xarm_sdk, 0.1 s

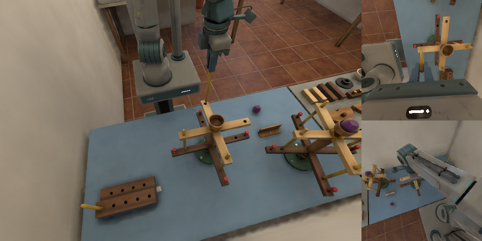R 364 173 442, 1 0 -100, 100 0 1, 11. Base. Camera 767 -11 799, -53 9 -84, 24 97 -5
arm.set_servo_cartesian([364.3, 173.5, 441.6, 179.4, 0.3, 89.9])
arm.set_gripper_position(83)
base.move(0.0, 0.0, 0.0)

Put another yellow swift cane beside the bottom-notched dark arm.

arm.set_servo_cartesian([361.6, 179.7, 437.4, 179.4, 0.1, 89.9])
arm.set_gripper_position(0)
